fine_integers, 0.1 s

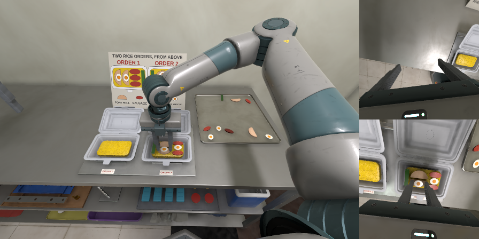R 464 -76 881, 0 0 -100, -35 -94 0, 37. L 646 428 1052, 0 0 -100, 0 -100 0, 128. Base. Head -19 44. Camera 134 -25 1348, 68 -24 -69, -32 -95 0
46359,-7576,88111,30899,-5560,13,3681,64566,42841,105232,31407,20,-39,12800,0,0,0,-3301,7616

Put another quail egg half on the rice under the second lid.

45782,-11980,89556,30778,-6114,-1,3681,64553,42839,105238,31424,19,-21,12800,-1,0,-2,-3295,7616
